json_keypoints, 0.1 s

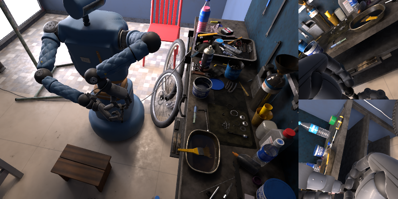R 505 311 85, -42 90 4, 81 40 -44, 0, tips 18 36 108, 24 52 109, 6 45 63, -14 43 56. L 508 305 127, 1 0 -100, 24 -97 0, 23, tips 17 -27 123, 25 -67 125, 6 -67 124, -13 -41 66. Camera 1057 563 876, -63 -13 -76, -20 98 0
{"right": {"points": [555.6, 202.2, 80.4, 496.6, 306.8, 89.1, 512.8, 314.7, 80.4], "thumb": [17.8, 36.2, 107.5], "index": [24.4, 52.4, 108.6], "middle": [5.6, 45.0, 63.4], "ring": [-13.6, 43.0, 56.4]}, "left": {"points": [507.2, 304.6, 246.9, 513.0, 283.9, 126.9, 502.6, 325.8, 127.0], "thumb": [16.7, -26.9, 123.4], "index": [25.3, -66.6, 125.0], "middle": [5.6, -66.7, 124.2], "ring": [-13.1, -40.6, 66.2]}}

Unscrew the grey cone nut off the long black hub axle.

{"right": {"points": [555.3, 202.2, 80.7, 496.3, 306.8, 89.4, 512.5, 314.7, 80.7], "thumb": [23.4, 51.4, 101.4], "index": [23.4, 33.3, 90.6], "ring": [-13.5, 43.1, 56.4]}, "left": {"points": [505.6, 304.4, 247.3, 502.3, 282.8, 127.4, 509.9, 325.7, 127.3], "thumb": [16.8, -26.6, 123.5], "index": [25.3, -66.5, 125.0], "middle": [5.6, -66.0, 124.1], "ring": [-13.2, -40.6, 66.4]}}
